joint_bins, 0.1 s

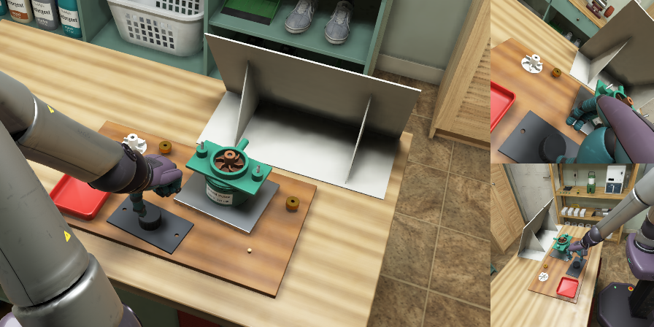R joints -61 31 -51 133 -19 -6 57, 442 62 962, 0 0 -100, 96 -27 0, 45, tips 15 16 125, 24 76 125, 6 76 125, -10 40 64, -21 39 58. Torso joints 742. Base. Camera -229 -196 1836, 67 9 -73, 20 -98 6

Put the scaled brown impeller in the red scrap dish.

153 116 144 120 123 138 117 100 128 128 128 128 127 128 128 127 128 128 128 128 128 128 128 128 128 128 128
